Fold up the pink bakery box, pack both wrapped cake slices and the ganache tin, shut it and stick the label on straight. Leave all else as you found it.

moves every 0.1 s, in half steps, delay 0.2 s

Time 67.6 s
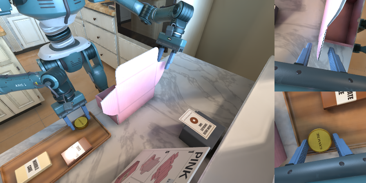C544 R439628330519597482430500428062e354582345 L525586378471591470429500570039e514556461

R500500500500500500497
L500500500500500500497
R500500500500500500497
L500500500500500500497
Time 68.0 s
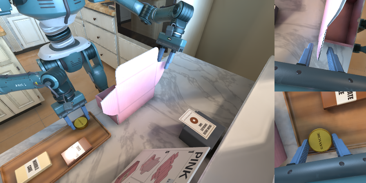C544 R439628330519597482430500428057e354582345 L525586378471591470429500570033e514556461

hold
R500500500500500500497 L500500500500500500497
hold
L500500500500500500497
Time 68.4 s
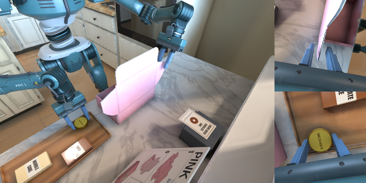C544 R439628330519597482430500428057e354582345 L525586378471591470429500570027e514556461

hold
L500500500500500500497
hold
L500500500500500500497
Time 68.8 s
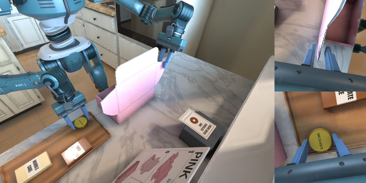C544 R439628330519597482430500428057e354582345 L525586378471591470429500570021e514556461

hold
L500500500500500500497
hold
L500500500500500500497
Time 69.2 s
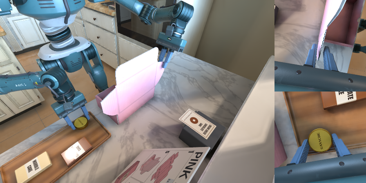C544 R439628330519597482430500428057e354582345 L525586378471591470429500570015e514556461

hold
L500500500500500500497
hold
L500500500500500500497
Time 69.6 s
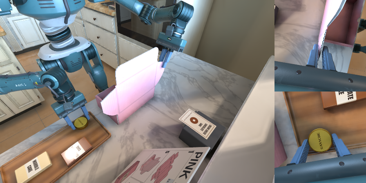C544 R439628330519597482430500428057e354582345 L525586378471591470429500570008e514556461

hold
R500494500
R500456500
R500422500
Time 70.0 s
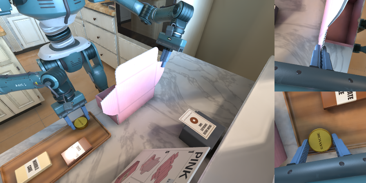C544 R439628330519597482430500428057e354582345 L525586378471591471429500570003e514556461

R500438500
R500476500
hold
hold
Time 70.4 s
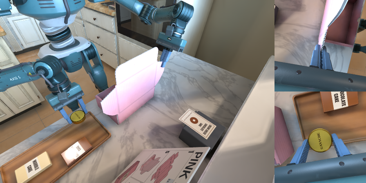C544 R439617330519596482430500428057e356580343 L525586378471591471429500570002e514556461

R510460521
R526426540
R560430543
R589462534 L500500500
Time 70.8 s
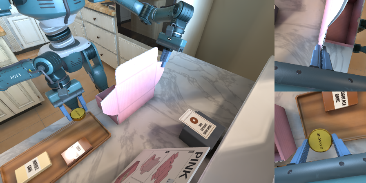C544 R441611333519597482430500429057e357580342 L525586377471591471429500570002e514556461

R602486539
R603496549
R601502555
R601504553
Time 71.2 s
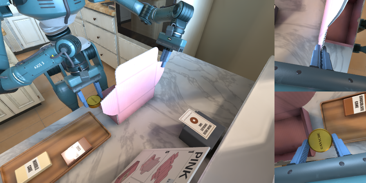C544 R459604342518597482430500429057e377580343 L525586377471591471429500570002e514556461

R603504553
R599508551
R588532544
R569562532
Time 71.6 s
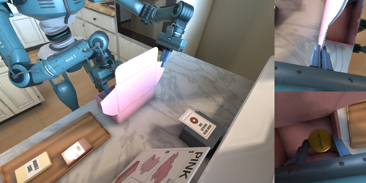C544 R480605353518597482430499429057e398578351 L525586377471591471429500570002e514556461

R543590514e518502526
R518602502502500498500e497510516
R504584496
R500552496
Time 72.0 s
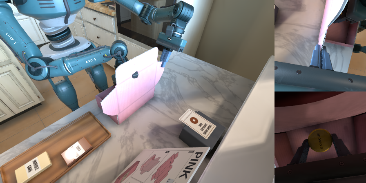C544 R492619359518597481430499428057e409576359 L525586378471591471429500570002e514556461

R500524498
hold
hold
R500500500500500500508
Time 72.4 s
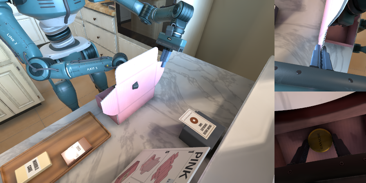C544 R492628358519597482430500428057e407578361 L525586378471591471429500570002e514555461

hold
hold
hold
R500496500
R500476500
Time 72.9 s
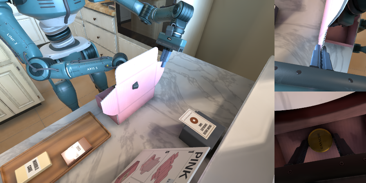C544 R492629358518597482430500428065e408578361 L525586378471591471429500570002e514555461

R498448500500500500504
R492412505
R482390506
R455398492500490500500
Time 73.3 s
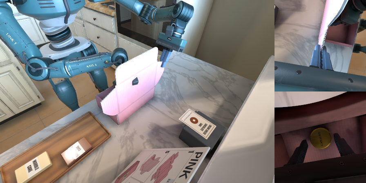C544 R492621358519597482430500428069e408577360 L525586378471591471429500570002e514555461

R427424470500478502500
R401460451500466502500
R390488440500456502500e387506430
R384502434498452502500e371498429
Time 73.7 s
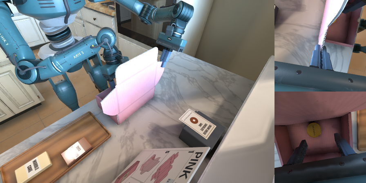C544 R482602355521597484438500422069e403576353 L525586378471591471429500570002e514555461

R386502434498450500500
R389504432500450502500
R395508425500450502500
R406512414500452502500
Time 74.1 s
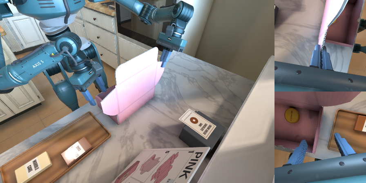C544 R458601341525596491468500405069e378576339 L525586378471591471429500570002e514555461

R415518405500452500500
R421520401500452500500
R423522399500450500500
R422520397498450500500
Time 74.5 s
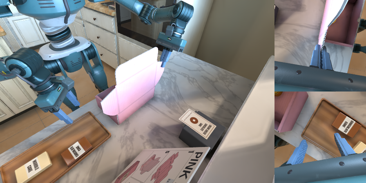C544 R439604323526597501503500400069e354568331 L525586378471591471429500570002e514555461

R422522397498450500500
R422520397498450500500
R425520398498452500500
R424520396498452500500
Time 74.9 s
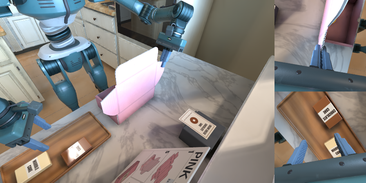C544 R423609301524597510538500407069e342559328 L525586378471591470429500570002e514555461

R427520404498454500500
R454514440498470500500
R484506479
R500502500498496502500
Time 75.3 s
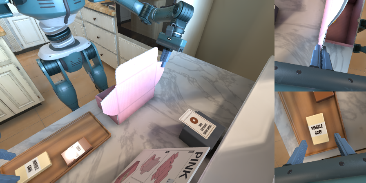C544 R407613281520596517565500424069e343555326 L525586377471591470429500570002e514555461

hold
R502500500500500500500
hold
hold
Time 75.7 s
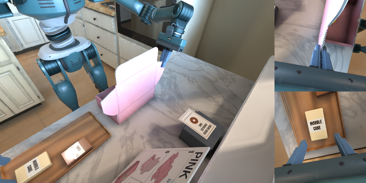C544 R407613280519597517568500426069e345554325 L525586378471591470429500570002e514555461

R503522510500502500500
R508544521500504500500
R510558525
R512554517500504500500
R509544511
